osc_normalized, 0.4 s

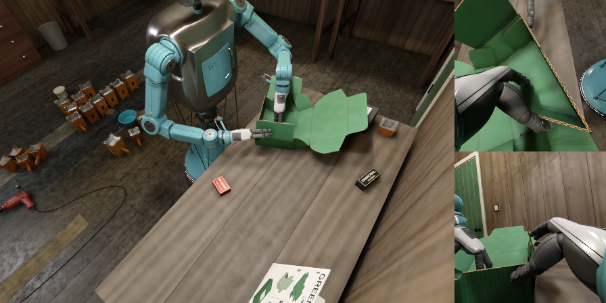R 443 -112 900, 39 84 -38, 82 -13 55, 93, tips 15 -7 124, 21 100 125, 4 102 126. L 411 79 838, -22 27 -94, -52 78 35, 96, tips 16 7 123, 21 -106 124, 4 -106 126. Base. Camera 876 -799 1804, -43 45 -79, 79 60 -9

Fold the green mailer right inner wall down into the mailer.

[-0.003, 0.041, 0.031, -0.114, -0.124, 0.186, -0.90, 0.000, 0.000, 0.000, 0.000, 0.000, 0.000, 0.000, 0.000, 0.000, 0.000, 0.000, 0.000, 0.000, 0.000, 0.000, -1.00, 0.000, 0.000, 0.000, 0.000, 0.000, 0.000, -0.005, -0.005, -0.007, 0.000, 0.000, 0.000]
